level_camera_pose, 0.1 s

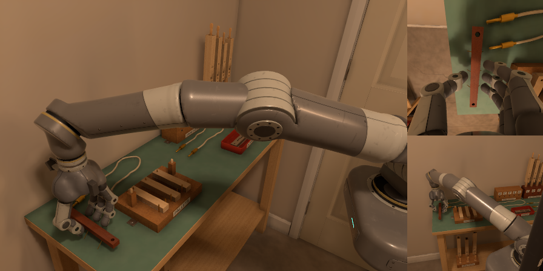R -259 577 555, 3 100 4, 56 -5 83, 31, tips 0 -28 176, 30 26 178, 0 26 178, -30 26 178. Camera 626, 3 50 87, 100 -5 0
R435644389503600504556495583031t500500500i500500500m500500500r500500500

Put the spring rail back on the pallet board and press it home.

R435646389503600504556495583031
